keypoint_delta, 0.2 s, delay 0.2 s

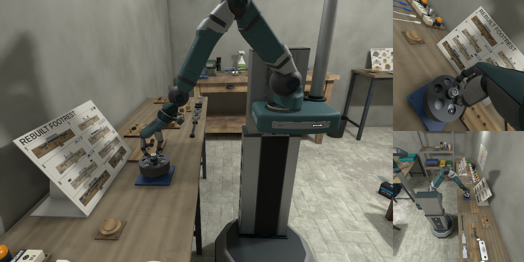R -180 405 760, 0 100 0, -98 0 -20, 9, tips 5 30 124, 25 64 125, 7 45 69. Base. Camera 508, -2 39 92, 100 4 0

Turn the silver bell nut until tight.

R500500500491500498509500502t508516499i498483496m500500499 B500500500
